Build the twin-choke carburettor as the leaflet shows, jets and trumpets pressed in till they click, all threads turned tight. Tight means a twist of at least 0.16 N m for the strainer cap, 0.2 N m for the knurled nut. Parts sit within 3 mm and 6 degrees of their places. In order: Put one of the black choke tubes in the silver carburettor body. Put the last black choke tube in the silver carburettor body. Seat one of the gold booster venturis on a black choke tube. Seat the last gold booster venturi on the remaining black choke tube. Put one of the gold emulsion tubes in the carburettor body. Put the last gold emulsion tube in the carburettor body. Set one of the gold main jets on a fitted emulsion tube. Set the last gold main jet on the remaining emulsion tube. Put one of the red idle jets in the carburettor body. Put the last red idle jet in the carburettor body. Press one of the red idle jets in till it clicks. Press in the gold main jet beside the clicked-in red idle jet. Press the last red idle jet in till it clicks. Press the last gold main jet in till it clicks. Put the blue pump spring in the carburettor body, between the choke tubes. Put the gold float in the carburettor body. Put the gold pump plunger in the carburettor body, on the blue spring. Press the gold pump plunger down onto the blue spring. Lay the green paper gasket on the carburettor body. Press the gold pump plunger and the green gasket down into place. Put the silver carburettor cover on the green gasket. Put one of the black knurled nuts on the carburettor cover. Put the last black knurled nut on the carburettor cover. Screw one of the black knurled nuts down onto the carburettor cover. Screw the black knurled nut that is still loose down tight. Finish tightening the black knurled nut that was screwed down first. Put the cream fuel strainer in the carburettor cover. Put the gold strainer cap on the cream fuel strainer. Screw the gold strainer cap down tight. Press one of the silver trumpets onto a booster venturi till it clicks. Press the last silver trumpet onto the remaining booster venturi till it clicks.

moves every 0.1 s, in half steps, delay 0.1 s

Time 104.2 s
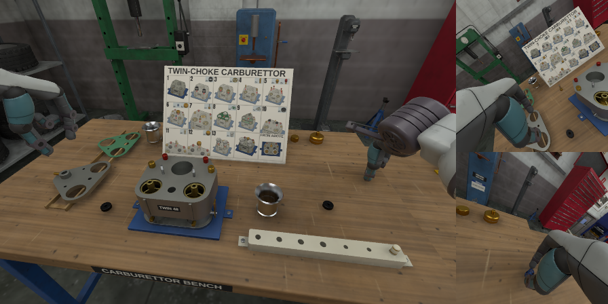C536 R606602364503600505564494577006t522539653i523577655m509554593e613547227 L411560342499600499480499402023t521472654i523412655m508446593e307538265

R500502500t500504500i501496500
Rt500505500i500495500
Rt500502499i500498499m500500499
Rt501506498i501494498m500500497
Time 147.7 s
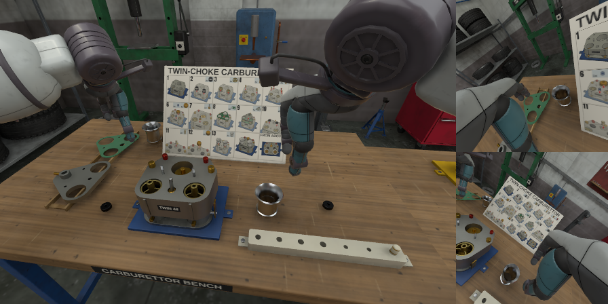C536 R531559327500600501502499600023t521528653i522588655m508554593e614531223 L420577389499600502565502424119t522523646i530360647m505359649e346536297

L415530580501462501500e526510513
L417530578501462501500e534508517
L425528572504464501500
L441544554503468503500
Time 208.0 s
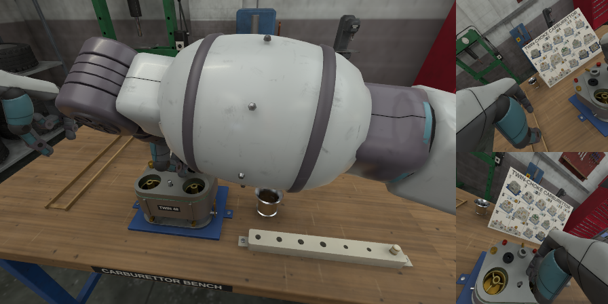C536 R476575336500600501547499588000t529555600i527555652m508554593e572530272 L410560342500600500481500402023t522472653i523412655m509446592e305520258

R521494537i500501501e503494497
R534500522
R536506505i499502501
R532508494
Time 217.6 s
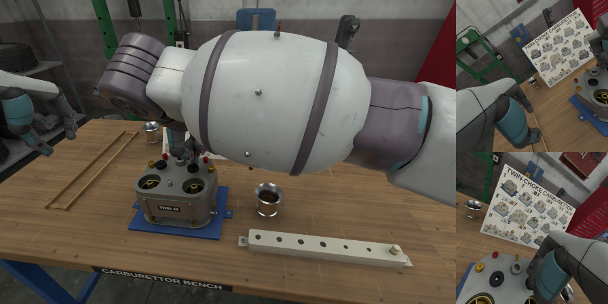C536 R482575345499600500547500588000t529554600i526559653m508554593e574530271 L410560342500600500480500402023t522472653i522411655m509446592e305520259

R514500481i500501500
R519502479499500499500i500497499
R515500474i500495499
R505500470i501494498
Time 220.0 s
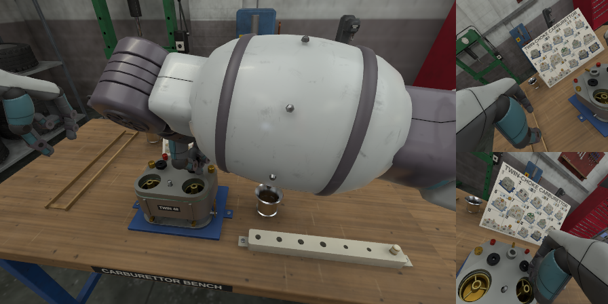C536 R485575336500600501547499588000t529554600i526560654m508554593e578530267 L411560342500600500480500402023t522472653i522411655m509446592e305520259

R449496497i500498500
R450496520
R468500536
R498498541
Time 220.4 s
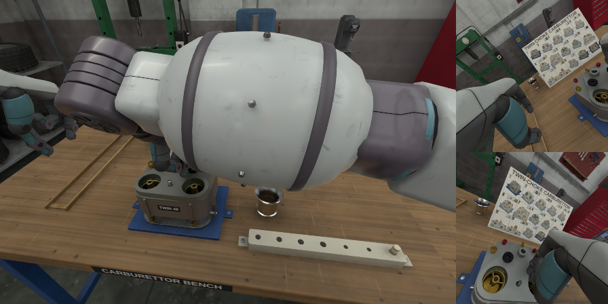C536 R476575336500600501547499588000t529554600i526559653m508554593e572529272 L410560342500600500481500402023t522472653i522411655m509446592e305520258

R524494540e507496495
R537500533e519500488
R538506526e525502484
R525508517i500498499e518504489
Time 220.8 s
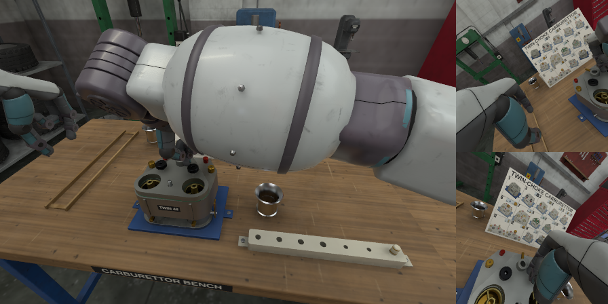C536 R479574344500600500547500588000t529555600i526559653m508554593e571529272 L411560342500600500480500402023t522472653i522411655m509446592e305520259

Ri500499500e505506497
Ri500501501
hold
R500502497
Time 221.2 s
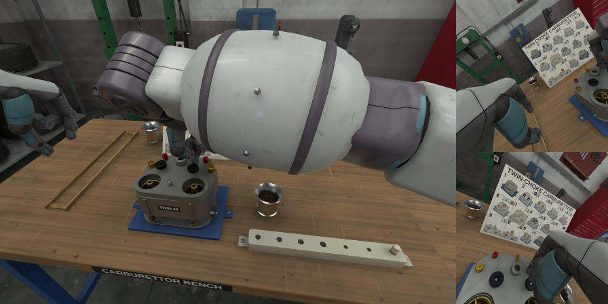C536 R482575346500600500547500588000t529555600i526559654m508554593e573530271 L410560342500600500480500402023t522472653i522411655m509446592e305520259

R498502487
R497502476
R506500476
R514500481499500501500
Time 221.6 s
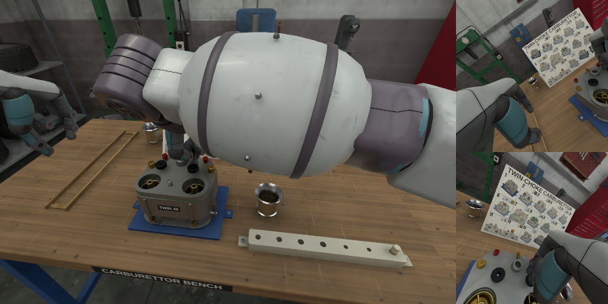C536 R482575344500600501547499588000t529555600i526561654m508554593e574530271 L410560343500600500480500402023t522472653i522411655m509446592e305520259

R520502480e523498483
R516502476i500496499
R504502471i500495498
R491500471i500495498
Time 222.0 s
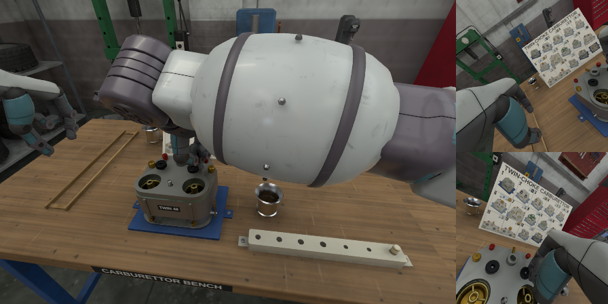C536 R486575340499600501547500588000t529555600i526563655m508554593e578530268 L411560343500600500480500402023t522472653i522411655m509446592e305520259

R475502477i501496499
R468502482
R473500482
R486500482
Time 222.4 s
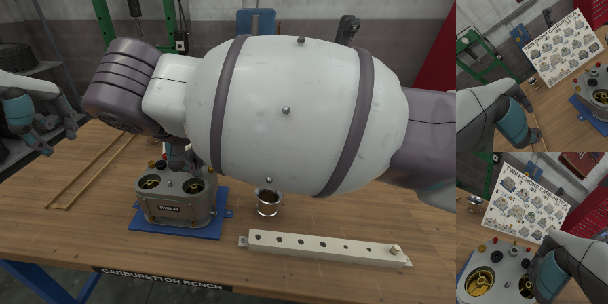C536 R484575334500600501547500588000t529555600i526561654m508554593e578530268 L411560342500600500480500402023t522472653i522411655m509446592e305520259

R522498496e524494482
R553496515500500500500i499500500
R549496544
R519498565
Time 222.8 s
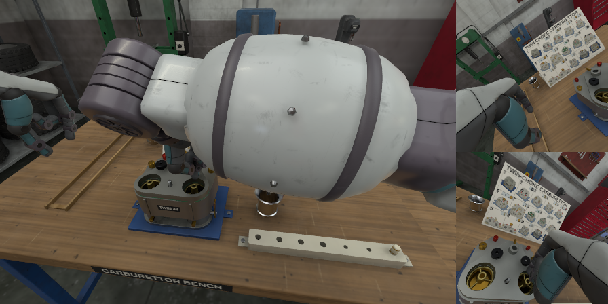C536 R486575334500600501547500588000t529555600i526559654m508554593e580530266 L410560342501600500481500402023t522472653i522411655m509446592e305520258

R475504561e466496526
R448506540i500499500
R456504507
R482502481
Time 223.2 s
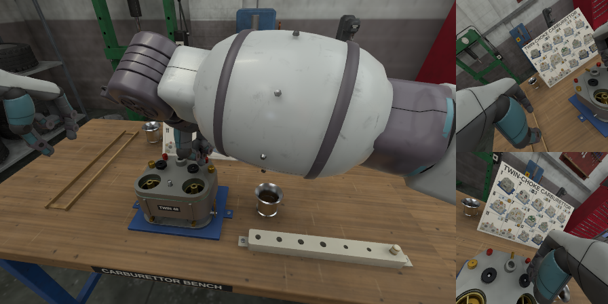C536 R484575345500600500547500588000t529555600i526560654m508554593e575530270 L410560343500600500480500402023t522472653i522411655m509446592e305520259

R507500477
R519502482
R520502480i500497499
R514502475i500497499
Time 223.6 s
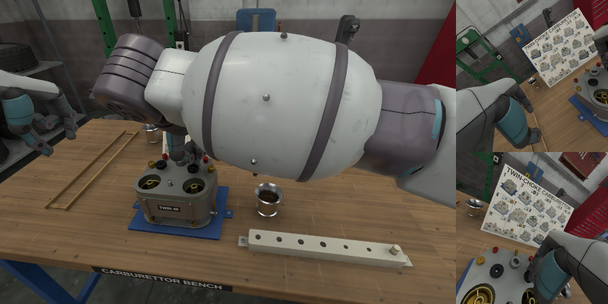C536 R484575342500600501547499588000t529555600i525564655m508554593e576530269 L411560342500600500480500402023t522472653i522411655m509446592e305520259

R506502473
R493500472
R477500477i501496499
R466504481i501493498e480494514
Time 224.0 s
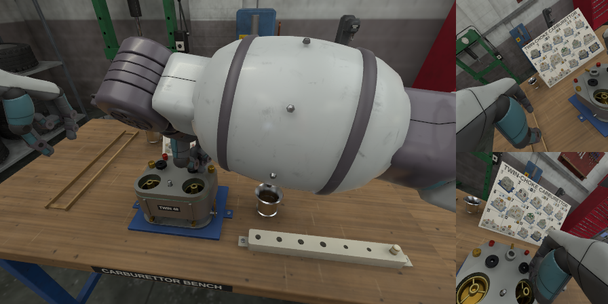C536 R486575337500600501547499588000t529555600i525565655m508554593e579531267 L411560342500600500480500402023t522472653i523411655m509446592e305520259

R475502480i501497499e488492508
R485500481i501495498e496494502
R520498496i500498499e519496485
R552496517i499500500
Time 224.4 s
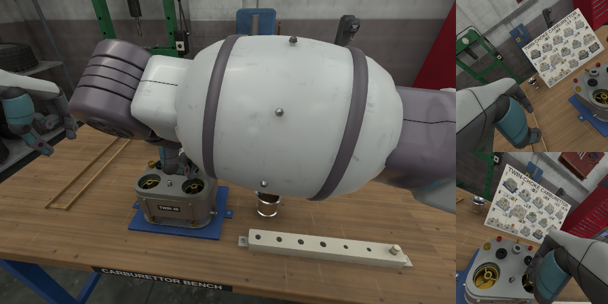C536 R481575332500600501547499588000t529554600i526560654m508554593e577529268 L410560342500600500480500402023t522472653i522411655m509446592e305520258

R549494544i500502501
R521500564i500501500
R475504561
R448506540e454494534
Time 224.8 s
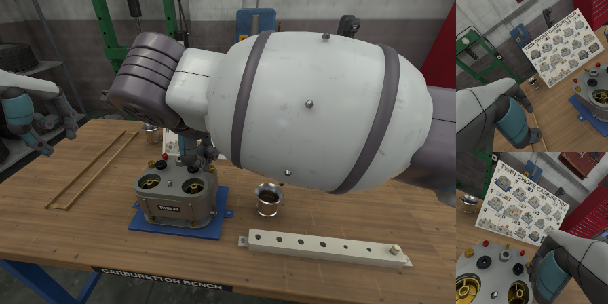C536 R490575340499600500547500588000t529554600i526560654m508554593e580530266 L411560342500600500480500402023t522472653i522411655m509446592e305520259

R456504507i500501500
R482500481
R507500474
R519500479i500499500
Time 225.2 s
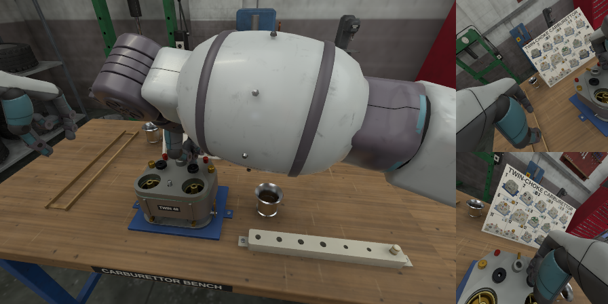C536 R481575344500600500547500588000t529554600i526561654m508554593e574530271 L410560343501600500481500402023t522472653i522411655m509446592e305520259

R520502478
R514500475
R504502471i500496499
R493502472i500495498
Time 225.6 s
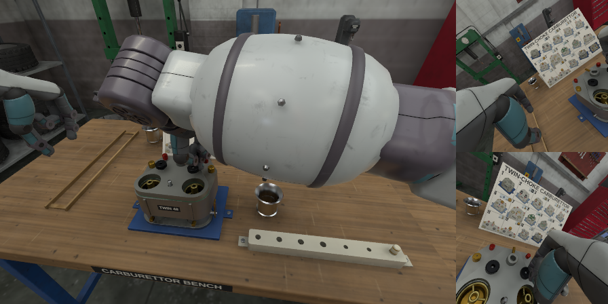C536 R486575340500600501547499588000t529555600i526563655m508554593e578530268 L411560342500600500480500402023t522472653i522411655m509446592e305520259

R477502477i501495498
R471500482
R473500479e488490508
R485500478i501494498
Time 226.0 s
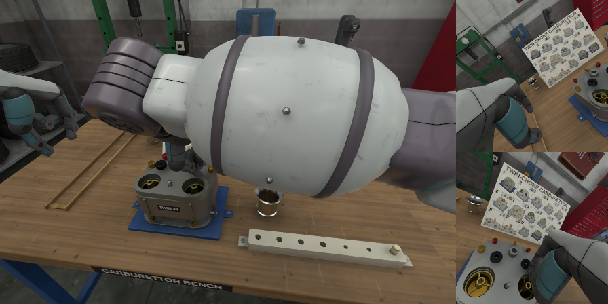C536 R484575334500600501547499588000t529555600i525562654m508554593e578530268 L411560342500600500480500402023t522472653i522411655m509446592e305520259

R521498495
R552496517i500499500
R548496545
R521500564e492502506
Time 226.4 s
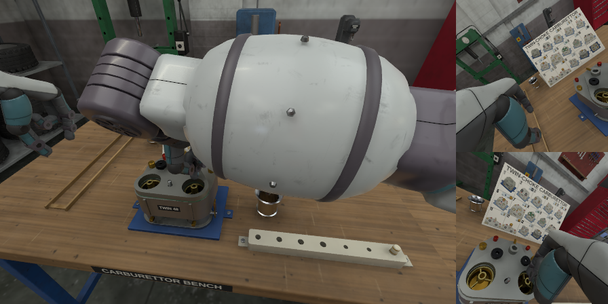C536 R486575334500600501547499588000t529555600i526557653m508554593e580530266 L410560342501600500481500402023t522472653i522411655m509446592e305520258

R476504559i500502501e466498526
R449506543i500501500e452498535
R457506521
hold
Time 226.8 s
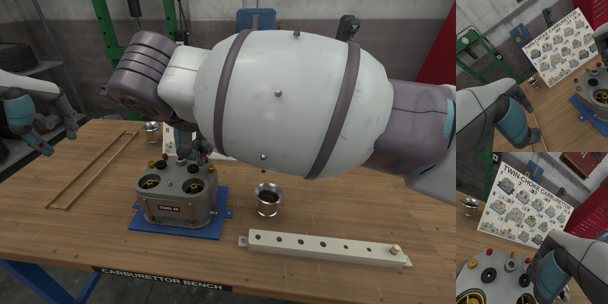C536 R484575345500600500547500588000t529554600i526560654m508554593e575530270 L410560343500600500480500402023t522472653i522411655m509446592e305520259

hold
hold
Ri500502501
R497500500
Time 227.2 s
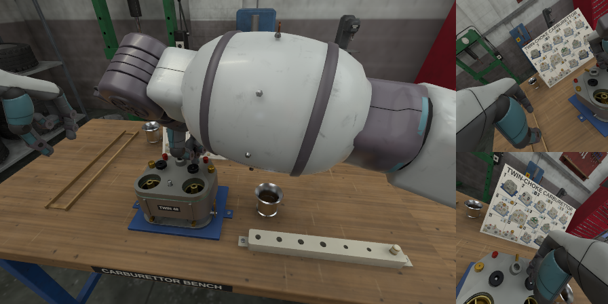C536 R483575346500600500547500588000t529554600i526559653m508554593e574530271 L411560342500600500480500402023t522472653i522411655m509446592e305520259

R497500500i500501500
R497500500
hold
hold
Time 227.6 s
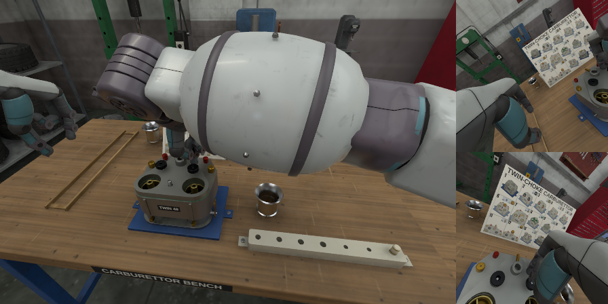C536 R482575346500600501547500588000t529554600i527558653m508554593e573530271 L410560342500600500480500402023t522472653i522411655m509446592e305520259

hold
R499500489
R500500479i499502501
R507500477
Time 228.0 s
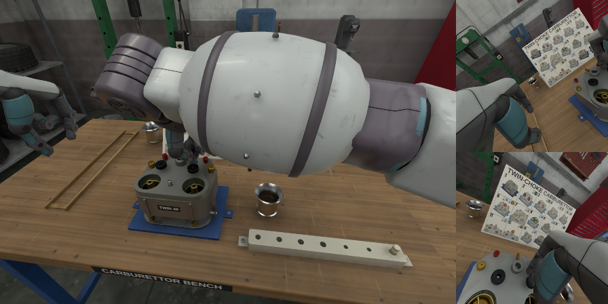C536 R482575344500600501547500588000t529554600i526559653m508554593e574530271 L410560343500600500480500402023t522472653i522411655m509446592e305520259

R516500482
R520500480i500497499
R516502476
R504502474i501496499
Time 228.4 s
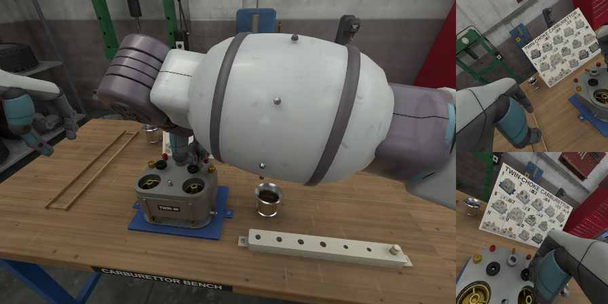C536 R485575341500600501547499588000t529555600i525562654m508554593e577531269 L411560342500600500480500402023t522472653i522411655m509446592e305520259

R491502474e503494497
R476500479e489488506
R471500482i500498499e481492512
R473500482
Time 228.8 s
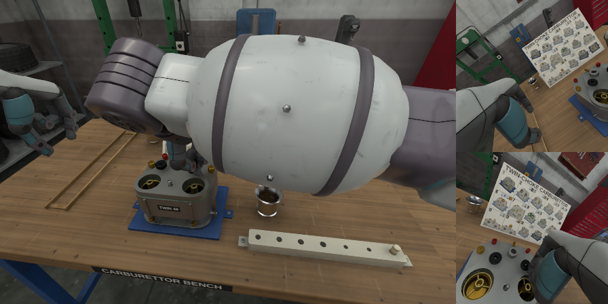C536 R484575335500600501547499588000t529555600i525563655m508554593e578530267 L411560342500600500480500402023t522472653i522411655m509446592e305520259

R483500480i501494498
R515500495
R549496517
R549496547i500501500
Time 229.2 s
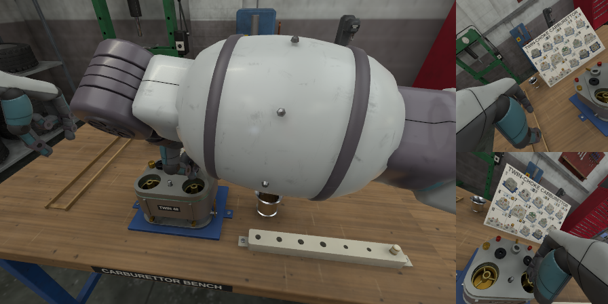C536 R484575333500600501547499588000t529555600i526559653m508554593e578530268 L409560343501600500481500402023t522472653i522411655m509446592e305520258

R522500565e493496505
R478504561i500500501
R448504540i500498500
R454504507i500498500
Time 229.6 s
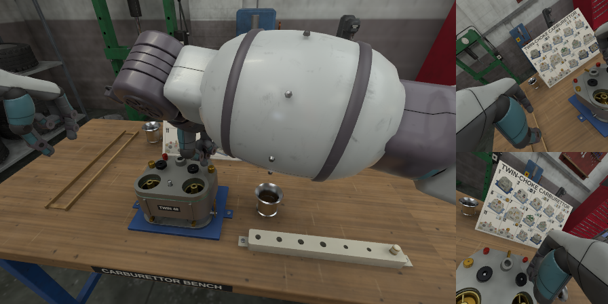C536 R486575345499600500547500588000t529555600i526560654m508554593e578530268 L411560343500600500480500402023t522472653i522411655m509446592e305520259

R482502481i500501500
R509500475i500501500
R520500480
R520502480i500501500
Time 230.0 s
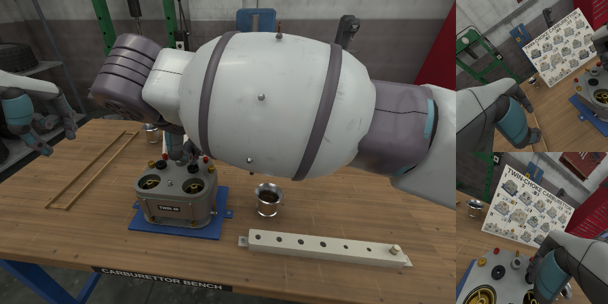C536 R483575343500600501547499588000t529555600i526561654m508554593e574530270 L410560342500600500480500402023t522472653i522411655m509446592e305520258

R514500475i500498499
R503498470
R491500468i500497499e503496497
R476500473i501495499e489492506
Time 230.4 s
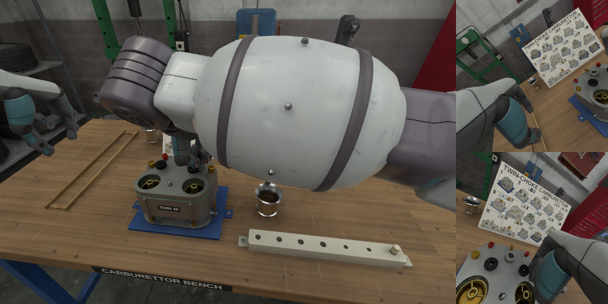C536 R486575338500600501547499588000t529555600i525563655m508554593e578531267 L411560343500600500480500402023t522472653i522411655m509446592e305520259

R468500479e485494511
R473500482i500499500e486498509
R485502481i501496499e500498500
R517500496
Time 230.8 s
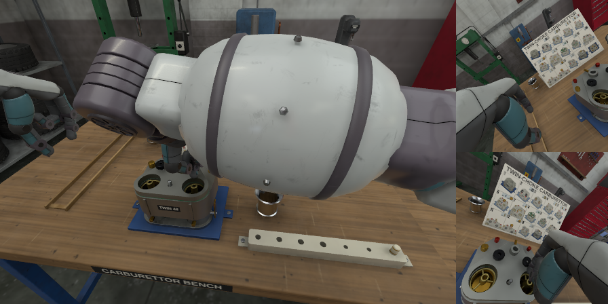C536 R482575333500600501547499588000t529555600i526560654m508554593e577530268 L411560342500600500480500402023t522472653i522411655m509446592e305520259

R549498517i500499500
R548496545
R521498564e492500506
R476504559e466498526
